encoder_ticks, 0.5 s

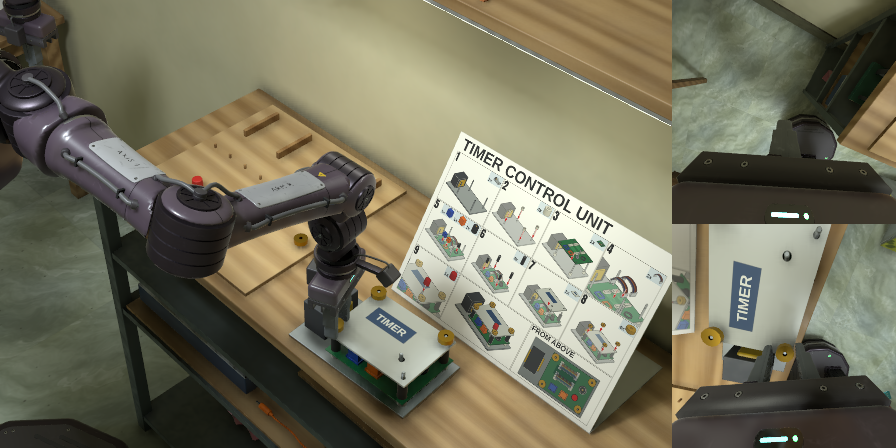R joints 98 111 -117 98 -71 -6 166, 248 -575 87, 0 0 -100, -100 -3 0, 32. L joints 96 38 -114 79 -71 9 131, 554 248 135, 0 0 -100, 0 -100 0, 0. Torso joints 767. Base. Camera -771 -1091 1307, 67 34 -66, 45 -89 0
3167,3309,715,3167,1238,1984,3932,32,3144,2478,753,2946,1239,2145,3542,0,767,0,0,2048

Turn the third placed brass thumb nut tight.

3120,3307,748,3179,1252,1991,3611,32,3147,2480,754,2947,1236,2146,3542,0,765,0,0,2048
